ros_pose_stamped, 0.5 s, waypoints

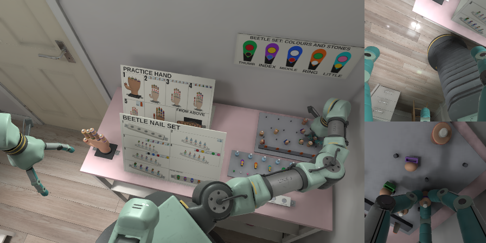R 14 -801 29, 0 0 -100, -69 -73 0, 11, tips 0 -13 146, 11 7 146, -12 8 146. L 442 99 397, 0 0 -100, 0 -100 0, 142, tips 0 82 147, 71 -41 147, -71 -41 147. Base. Camera -84 -89 1149, 43 -25 -87, -63 -77 -8
right_pose: {position: {x: 0.0137, y: -0.8011, z: 0.0290}, orientation: {x: 0.929, y: -0.369, z: 0.001, w: 0.002}}
right_gripper: {position: 0.0106}
right_thumb: {thumb_x: 0.0000, thumb_y: -0.0126, thumb_z: 0.1458}
right_index: {index_x: 0.0112, index_y: 0.0068, index_z: 0.1459}
right_middle: {middle_x: -0.0121, middle_y: 0.0076, middle_z: 0.1458}
left_pose: {position: {x: 0.4415, y: 0.0988, z: 0.3972}, orientation: {x: -1.000, y: 0.000, z: 0.001, w: 0.001}}
left_gripper: {position: 0.1421}
left_thumb: {thumb_x: 0.0000, thumb_y: 0.0820, thumb_z: 0.1466}
left_index: {index_x: 0.0711, index_y: -0.0411, index_z: 0.1465}
left_middle: {middle_x: -0.0711, middle_y: -0.0411, middle_z: 0.1465}
base: {forward: 0.0000, left: 0.0000, turn_left: 0.000}

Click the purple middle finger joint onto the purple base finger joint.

right_pose: {position: {x: 0.0420, y: -0.7724, z: 0.1009}, orientation: {x: 0.929, y: -0.369, z: 0.001, w: 0.002}}
right_gripper: {position: 0.0192}
right_thumb: {thumb_x: 0.0000, thumb_y: 0.0121, thumb_z: 0.1298}
right_index: {index_x: -0.0189, index_y: -0.0106, index_z: 0.1208}
right_middle: {middle_x: 0.0178, middle_y: -0.0105, middle_z: 0.1220}
left_pose: {position: {x: 0.4415, y: 0.0991, z: 0.3973}, orientation: {x: -1.000, y: -0.001, z: 0.000, w: 0.000}}
base: {forward: 0.0003, left: -0.0003, turn_left: 0.001}
